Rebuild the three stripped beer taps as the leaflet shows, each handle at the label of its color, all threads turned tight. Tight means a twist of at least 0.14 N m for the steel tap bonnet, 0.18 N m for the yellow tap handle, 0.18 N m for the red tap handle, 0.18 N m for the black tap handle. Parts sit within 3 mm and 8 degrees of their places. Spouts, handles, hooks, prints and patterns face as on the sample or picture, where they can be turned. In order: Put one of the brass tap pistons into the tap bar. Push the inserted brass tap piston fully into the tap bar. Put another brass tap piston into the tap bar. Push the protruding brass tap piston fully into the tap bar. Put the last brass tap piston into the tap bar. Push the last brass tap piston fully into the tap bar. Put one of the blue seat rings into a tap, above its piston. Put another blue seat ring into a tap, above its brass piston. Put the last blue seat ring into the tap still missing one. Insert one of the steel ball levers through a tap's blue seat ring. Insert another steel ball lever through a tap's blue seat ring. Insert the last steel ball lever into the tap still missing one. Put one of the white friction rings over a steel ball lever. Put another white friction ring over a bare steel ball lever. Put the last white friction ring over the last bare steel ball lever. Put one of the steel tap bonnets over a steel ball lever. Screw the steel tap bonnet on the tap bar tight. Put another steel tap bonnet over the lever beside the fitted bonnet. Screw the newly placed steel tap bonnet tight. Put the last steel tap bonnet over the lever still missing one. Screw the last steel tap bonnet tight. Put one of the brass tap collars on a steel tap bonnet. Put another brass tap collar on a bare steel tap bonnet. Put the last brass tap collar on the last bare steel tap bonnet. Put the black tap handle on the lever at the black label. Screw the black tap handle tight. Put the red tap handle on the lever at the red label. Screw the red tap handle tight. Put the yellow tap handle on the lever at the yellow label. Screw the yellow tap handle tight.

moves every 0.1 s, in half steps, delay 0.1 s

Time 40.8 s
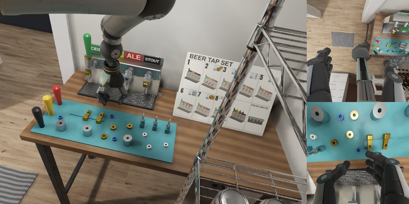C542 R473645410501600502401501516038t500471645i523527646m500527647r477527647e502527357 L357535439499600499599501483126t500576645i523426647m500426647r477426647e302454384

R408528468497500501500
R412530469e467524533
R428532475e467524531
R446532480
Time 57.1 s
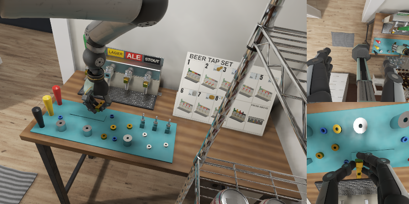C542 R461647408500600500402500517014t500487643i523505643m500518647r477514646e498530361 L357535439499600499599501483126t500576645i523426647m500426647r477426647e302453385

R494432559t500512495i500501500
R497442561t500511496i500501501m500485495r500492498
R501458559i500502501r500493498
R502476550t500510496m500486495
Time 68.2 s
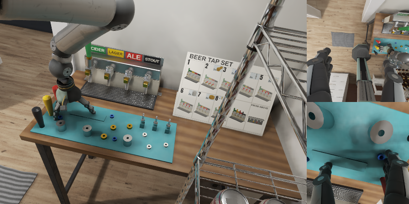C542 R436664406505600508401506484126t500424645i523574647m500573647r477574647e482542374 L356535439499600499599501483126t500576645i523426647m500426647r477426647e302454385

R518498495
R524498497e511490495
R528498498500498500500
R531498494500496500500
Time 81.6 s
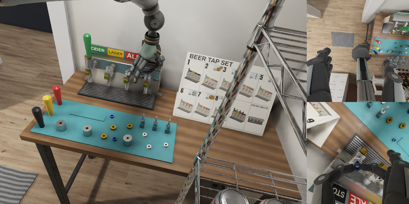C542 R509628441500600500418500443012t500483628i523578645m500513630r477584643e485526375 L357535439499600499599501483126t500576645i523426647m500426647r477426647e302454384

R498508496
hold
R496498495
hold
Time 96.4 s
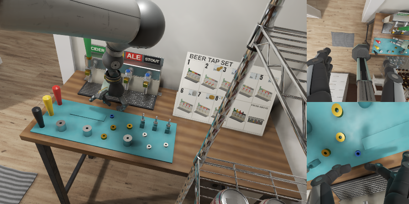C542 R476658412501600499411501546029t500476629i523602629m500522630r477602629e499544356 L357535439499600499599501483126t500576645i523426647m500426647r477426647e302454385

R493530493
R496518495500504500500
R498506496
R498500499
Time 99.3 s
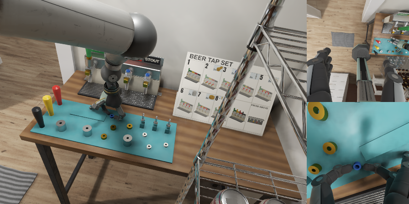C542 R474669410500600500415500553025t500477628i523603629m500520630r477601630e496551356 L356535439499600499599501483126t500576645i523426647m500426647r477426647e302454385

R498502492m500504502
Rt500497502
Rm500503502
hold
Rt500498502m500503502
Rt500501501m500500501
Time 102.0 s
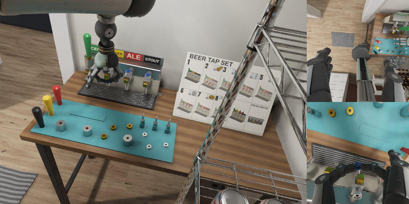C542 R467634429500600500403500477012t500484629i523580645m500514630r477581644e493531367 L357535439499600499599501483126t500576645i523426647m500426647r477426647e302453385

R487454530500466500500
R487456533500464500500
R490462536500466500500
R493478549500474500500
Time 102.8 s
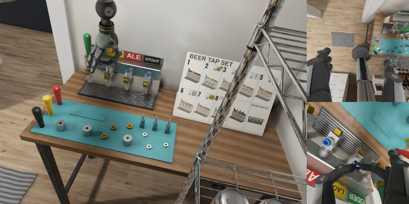C542 R464625448500600500418500442012t500484629i523580645m500514630r477579644e477524381 L356536439499600499599501483126t500576645i523426647m500426647r477426647e302453385

hold
hold
R498498496
hold
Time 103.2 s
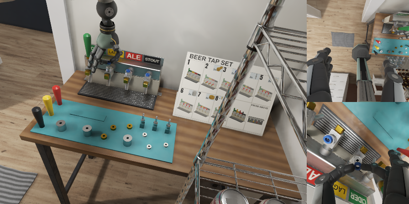C542 R465625449500600500418500442012t500484629i523580645m500514630r477579644e477524381 L357535439499600499599501483126t500576645i523426647m500426647r477426647e302453385

hold
hold
hold
R499498494
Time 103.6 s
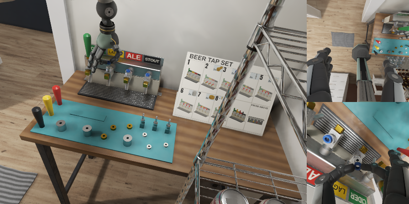C542 R464625449500600500418500442012t500484629i523580645m500514630r477579644e477525381 L356535439499600499599501483126t500576645i523426647m500426647r477426647e302453385

hold
hold
hold
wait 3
R499506497
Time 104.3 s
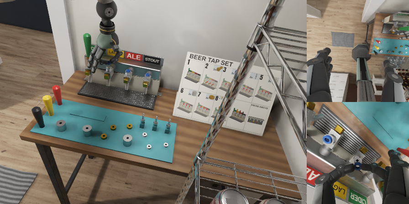C542 R465625449500600500418500442012t500484629i523580645m500514630r477579644e477525381 L356535439499600499599501483126t500576645i523426647m500426647r477426647e302453385

R499514497
R499518497
R498518499
R498514499
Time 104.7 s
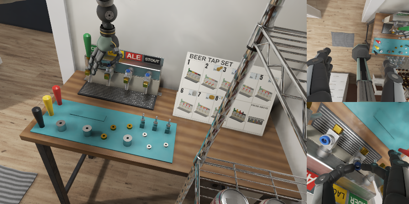C542 R465628449500600500418500443012t500484629i523580645m500514630r477579644e476526381 L357535439499600499599501483126t500576645i523426647m500426647r477426647e302453385

R499508497
hold
hold
R498498496
hold
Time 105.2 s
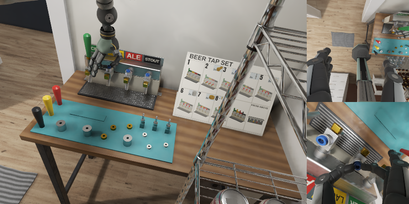C542 R465630449500600500418500442012t500484629i523580645m500514630r477579644e475528382 L357535439499600499599501483126t500576645i523426647m500426647r477426647e302453385

hold
Rt500502499m500497498
Rt500500501m500499500
Rt500499500m500501500
hold
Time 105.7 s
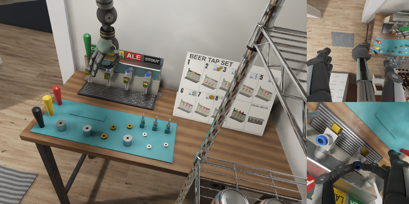C542 R465630449500600500418500442013t500483629i523580645m500515631r477579644e475528382 L356535439499600499599501483126t500576645i523426647m500426647r477426647e302453385

Rt500498500m500501500
Rm500501500
Rt500494500i500501499m500505500r500502499
Rt500492501i500512493m500508500r500512494
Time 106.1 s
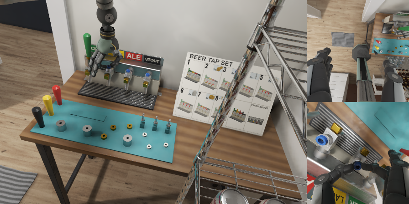C542 R465630449500600500418500442016t500482629i523580645m500516630r477579644e475528382 L356535439499600499599501483126t500576645i523426647m500426647r477426647e302453385

Rt500491501i500514492r500514492
Rt500497500i500515491m500503500r500514492
Ri500510492r500513491
Rr500510492
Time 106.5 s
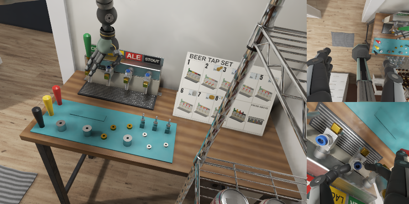C542 R465630449500600500418500442030t500475629i523596635m500522631r477596635e475528382 L356535439499600499599501483126t500576645i523426647m500426647r477426647e302453385

Rt500501500i500504497
Ri500504497r500503497
R498486492r500504496
R497468479i500504497r500504496
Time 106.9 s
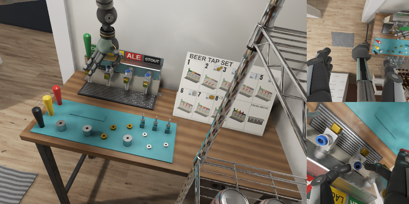C542 R465630449500600500418500442029t500476629i523598634m500522631r477599633e475528382 L356535439499600499599501483126t500576645i523426647m500426647r477426647e302453385

R497464454i500504496
R499478424
R516498409499500502500i500504496
R540512416i500504496
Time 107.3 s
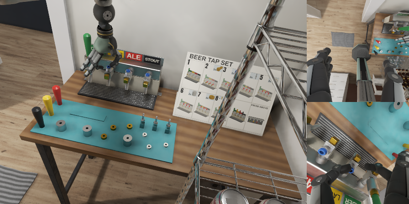C542 R464625437501600500418501442029t500476629i523599633m500522631r477599633e486524375 L356535439499600499599501483126t500576645i523426647m500426647r477426647e302453385

R560522427498500503500i500504496e552502448
R570528434
R573528439498500503500
R573528439
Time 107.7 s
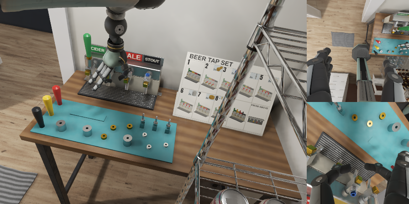C542 R480631420498600499418498442029t500476629i523598633m500522631r477599633e502525358 L357535439499600499599501483126t500576645i523426647m500426647r477426647e302454385

R571528439499500502500i500504496
R572528438499500502500
R571526439499500502500
R568528443499500502500i500504496
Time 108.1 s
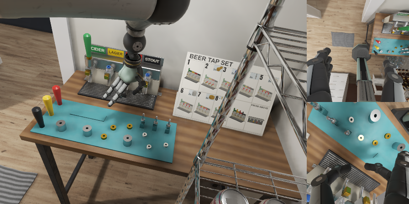C542 R496638407497600498418496442029t500476629i523598633m500522631r477599633e509527346 L357535439499600499599501483126t500576645i523426647m500426647r477426647e302454385

R557528452499500502500
R543530462
R531528473
R515524486i500504496e497506512
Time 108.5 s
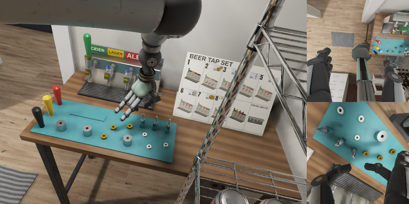C542 R506644399496600498418495442029t500476629i523598633m500522631r477599633e511528340 L357535439499600499599501483126t500576645i523426647m500426647r477426647e302454385

R505518493e494506515
R498504499500500500500
R498500496
Ri500504496
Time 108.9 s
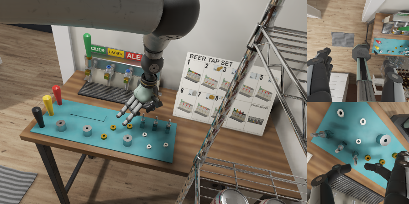C542 R508647398496600497418495442029t500476629i523598634m500522631r477599633e511529341 L357535439499600499599501483126t500576645i523426647m500426647r477426647e302454385

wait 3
Ri500504496
R497496501
hold
R497496501
Ri500504497
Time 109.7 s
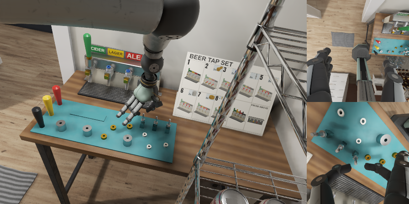C542 R508647398496600497418495442029t500476629i523597634m500522631r477599633e511529341 L357535439499600499599501483126t500576645i523426647m500426647r477426647e302454385

hold
hold
R500514500t500503500i500504496m500497500
R502528504t500501499i500503497m500498499r500504497
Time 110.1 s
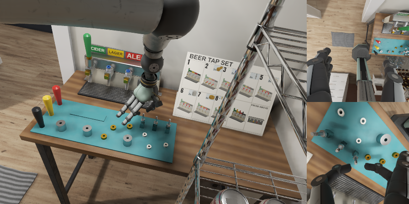C542 R508648398496600497418495443028t500476629i523600632m500522631r477599633e510530342 L357535439499600499599501483126t500576645i523426647m500426647r477426647e302454385

R501530503t500504498i500501499m500494497r500502498
R500524500t500502500i500503497m500498500r500503497
R498514499t500501500m500499500
R498502496t500503499i500501499m500495499r500498502
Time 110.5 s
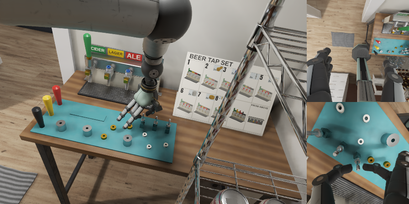C542 R508654399496600497418495442021t500479628i523599633m500518629r477601630e509533344 L357535439499600499599501483126t500576645i523426647m500426647r477426647e302454385

Rt500501501i500504496m500500501r500501499
Rt500502500i500504497m500497500r500499500
Rt500500501i500503498m500502502r500501499
Ri500504496r500504496
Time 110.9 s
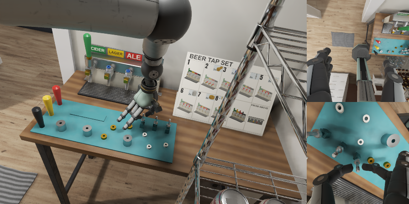C542 R508654399496600497418495442018t500480629i523600632m500516630r477599633e509533344 L357535439499600499599501483126t500576645i523426647m500426647r477426647e302454385

Rm500502501r500504496
Ri500503497r500504496
Rt500502500i500503497m500498500r500503497
Rt500505500m500495500
Rt500505500m500495500
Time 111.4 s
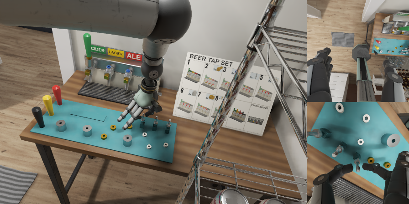C542 R508654399496600497418495442018t500481629i523599632m500517631r477599632e509533344 L357535439499600499599501483126t500576645i523426647m500426647r477426647e302454385

Rt500504500m500495500
Rt500504500m500495500
Rm500495500
Rt500504500m500495500
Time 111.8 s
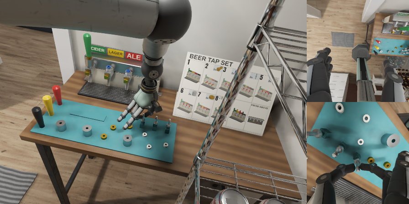C542 R508654399496600497418495443006t500486629i523599633m500510631r477599632e509533344 L357535439499600499599501483126t500576645i523426647m500426647r477426647e302454385

Rt500504500m500497500
Rt500501498i500503497m500496497r500503497
Rt500504496i500500499m500491494r500499500
R497494498t500506495i500497502m500488491r500497503
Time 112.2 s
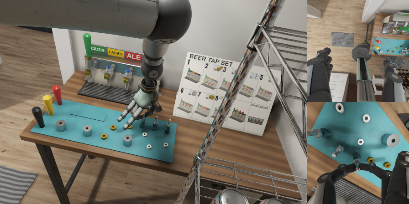C542 R508654399496600497418495443003t500487629i523598634m500508630r477598633e509533344 L357535439499600499599501483126t500576645i523426647m500426647r477426647e302454385

R497474498i500495504m500489493r500495504
R497450501t500507497i500496503m500489494r500495503
R496432509i500497502r500495503
R496422519r500495503
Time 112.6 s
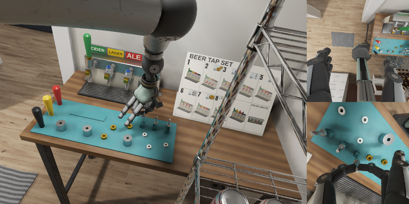C542 R508645400496600497418495443002t500488628i523590639m500508630r477591638e511529341 L357535439499600499599501483126t500576645i523426647m500426647r477426647e302454385

R497420539r500493504
R497424558
R494426569t500506496i500502499m500488493r500493504
R494426569e471470557
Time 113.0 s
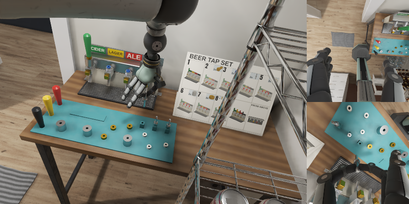C542 R508628411496600497418495442002t500488629i523587641m500508630r477584642e508523347 L357535439499600499599501483126t500576645i523426647m500426647r477426647e302454385

R494426566r500495502e468468561
R495426567
R497438568
R499450572r500498501
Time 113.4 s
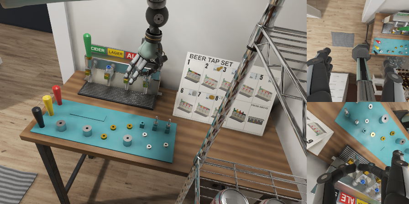C542 R508615425495600497418495442002t500488628i523589640m500508630r477579644e504518356 L357535439499600499599501483126t500576645i523426647m500426647r477426647e302454385

R501474566
R502492557
R503504541
R502504526
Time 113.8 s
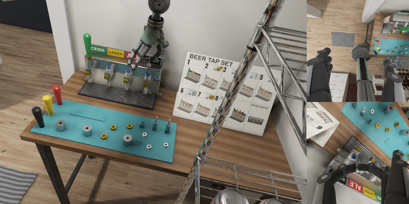C542 R508611439495600497418494442002t500488628i523589640m500508630r477578645e490518371 L357535439499600499599501483126t500576645i523426647m500426647r477426647e302454385

R499502512
R498498499
R497496493501500498500
hold
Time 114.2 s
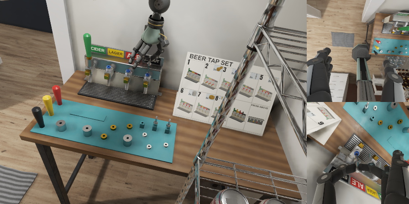C542 R509612442495600497418494442002t500488628i523589640m500508630r477578645e483521377 L357535439499600499599501483126t500576645i523426647m500426647r477426647e302453384

R496498495
hold
hold
hold
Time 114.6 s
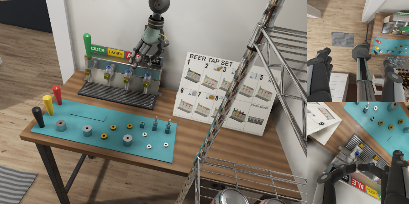C542 R509612441496600497418495442002t500488628i523589640m500508630r477578645e484520377 L357535439499600499599501483126t500576645i523426647m500426647r477426647e302454384

hold
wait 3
R496498492
R494498491
R496496492
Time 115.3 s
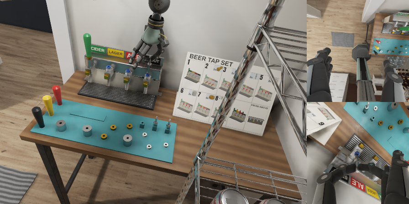C542 R509612441496600497418495443002t500488628i523589640m500508630r477578645e485520376 L357535439499600499599501483126t500576645i523426647m500426647r477426647e302454384

hold
hold
R495506494
R492516494
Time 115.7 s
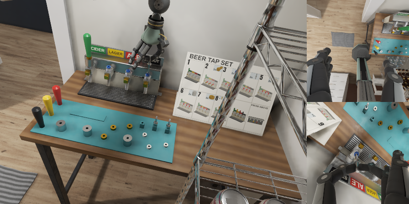C542 R509612441496600497418495442002t500488628i523589640m500508630r477578645e485520376 L357535439499600499599501483126t500576645i523426647m500426647r477426647e302454384

R493518495
R496516495
R496514495
R496510495
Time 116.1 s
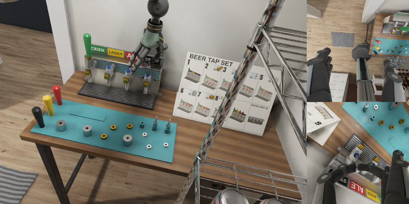C542 R509616441496600497418495443002t500488628i523589640m500508630r477578645e484522376 L357535439499600499599501483126t500576645i523426647m500426647r477426647e302454384

hold
R496500495
hold
hold
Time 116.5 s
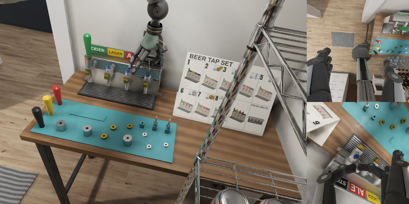C542 R509618441496600497418495442002t500488628i523589640m500508630r477578645e484524377 L357535439499600499599501483126t500576645i523426647m500426647r477426647e302454384

hold
R496510495
R496522495
R496524495
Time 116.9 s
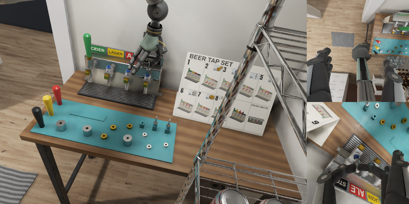C542 R508620441496600497418495443002t500488628i523589640m500508630r477578645e482526377 L357535439499600499599501483126t500576645i523426647m500426647r477426647e302454384

R496516495
R495512494
R495508494
R496502495
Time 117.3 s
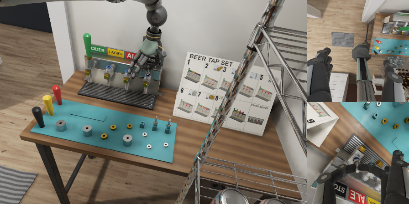C542 R508624441496600497418495443002t500488628i523589640m500508630r477578645e481528378 L357535439499600499599501483126t500576645i523426647m500426647r477426647e302454384

R496498495
hold
hold
Rt500503498m500494497
Rt500500501m500499500
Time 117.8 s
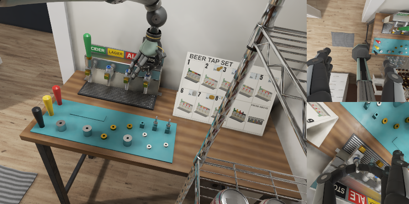C542 R508624441496600497418495443002t500488628i523589640m500508630r477578645e481528378 L357535439499600499599501483126t500576645i523426647m500426647r477426647e302454384

Rt500499500m500501500
hold
Rt500499499m500501499
Rt500499500
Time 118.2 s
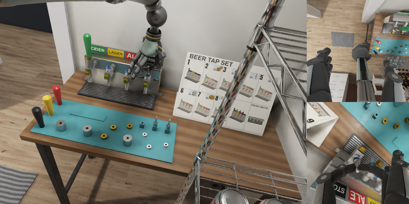C542 R508624441496600497418495443006t500486628i523589640m500510630r477578645e481528378 L357535439499600499599501483126t500576645i523426647m500426647r477426647e302454384

Rt500495500i500501499m500505500r500502499
Rt500491501i500507495m500510500r500513493
Rt500492500i500508494m500508500r500514492
Rt500497500i500508494r500516490
Ri500505496r500513491
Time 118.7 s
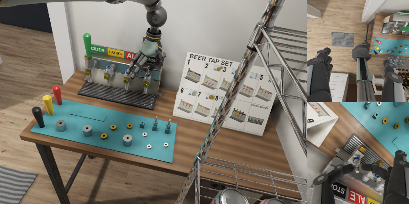C542 R508624441496600497418495443019t500480629i523594636m500517630r477587640e481528378 L357535439499600499599501483126t500576645i523426647m500426647r477426647e302454384

Rt500501500r500510493
Ri500504496r500507495
Ri500504496
R496484492
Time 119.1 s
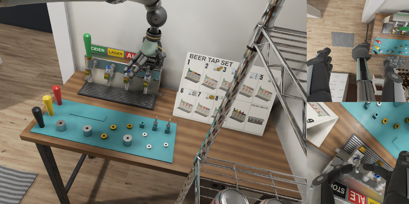C542 R508624441496600497418495443021t500480628i523599633m500518630r477601631e481528378 L357535439499600499599501483126t500576645i523426647m500426647r477426647e302454384

R495462489i500502498r500502498
R493456471t500501500r500502498
R492466441
R494480421i500503498
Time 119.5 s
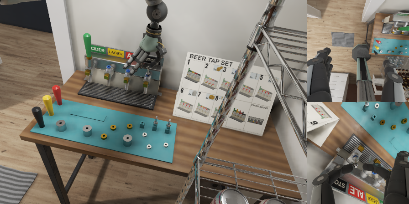C542 R508618438496600497418495442021t500480629i523597634m500518630r477601631e493521369 L356536439499600499599501483126t500576645i523426647m500426647r477426647e302454384

R504504413
R515528411i500504497r500503497
R525544418i500504496
R530552424
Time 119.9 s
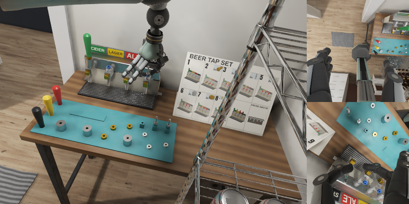C542 R510620419496600498418496443020t500480629i523600632m500519630r477601631e506522351 L357535439499600499599501483126t500576645i523426647m500426647r477426647e302454385

R534554426i500503497
R534554426i500502498
R530556431
R522556443
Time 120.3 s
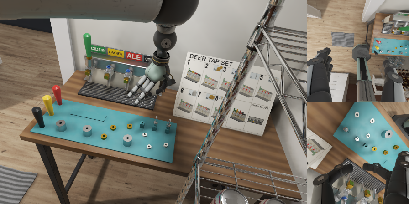C542 R517631406496600497418495442020t500480629i523599633m500519630r477601631e511525342 L357536439499600499599501483126t500576645i523426647m500426647r477426647e302454385

R517554458
R509546477i500502498
R503536488
R499524494
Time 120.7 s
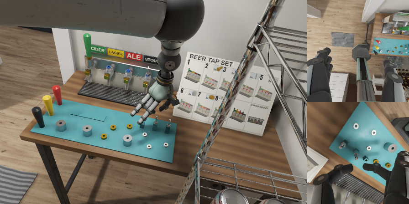C542 R522645396496600497418495442020t500480629i523597634m500519630r477601631e512531338 L357535439499600499599501483126t500576645i523426647m500426647r477426647e302454385

R498512496500500500500
hold
hold
hold
